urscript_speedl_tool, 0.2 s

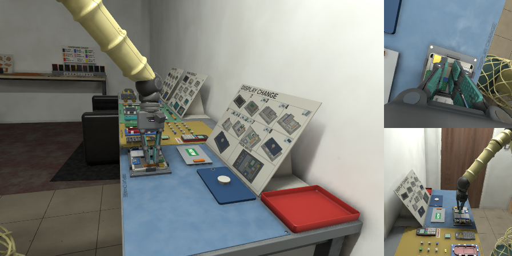R -114 312 689, 7 97 -24, -95 0 -30, 13. Base. Camera 354, 2 29 96, 100 -5 0

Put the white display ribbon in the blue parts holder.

speedl(in_tool([0.031, 0.014, -0.037, 0.00, 0.00, 0.00]), a=5)
rq_move(237)
set_base([0.000, 0.000, 0.00])
